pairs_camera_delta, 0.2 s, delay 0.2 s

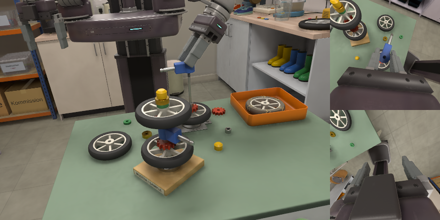R -354 -197 755, 9 89 45, -99 2 16, 94. L 60 -136 677, -54 83 16, -34 -39 86, 30. Camera 394, -9 -89 -45

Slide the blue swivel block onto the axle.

R: position x=+0 y=+0 z=+0 rotation rx=-0.1 ry=+0.0 rz=+0.0 | L: position x=+2 y=+18 z=+10 rotation rx=+0.1 ry=+0.0 rz=+0.0 grip=-20
